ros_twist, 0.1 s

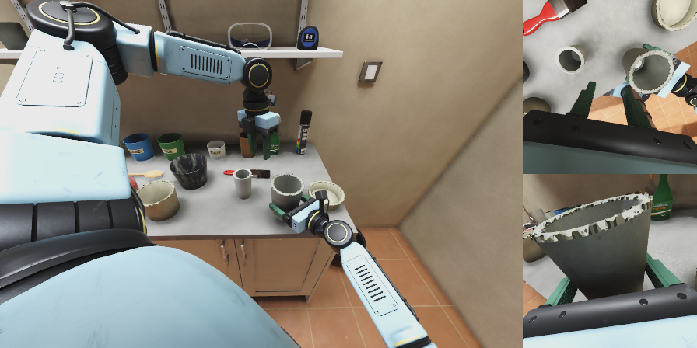R 430 286 85, 17 97 -20, 98 -17 0, 94. L 407 379 245, 0 -8 -100, 0 -100 8, 45. Camera 83 60 527, 56 54 -63, 70 -72 0

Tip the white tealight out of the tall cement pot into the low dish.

right_twist: {linear: {x: 0.000, y: 0.000, z: 0.000}, angular: {x: 0.00, y: 0.00, z: 0.00}}
right_gripper: {position: 0.076}
left_twist: {linear: {x: 0.000, y: 0.000, z: 0.000}, angular: {x: 0.00, y: 0.00, z: 0.00}}
left_gripper: {position: 0.045}
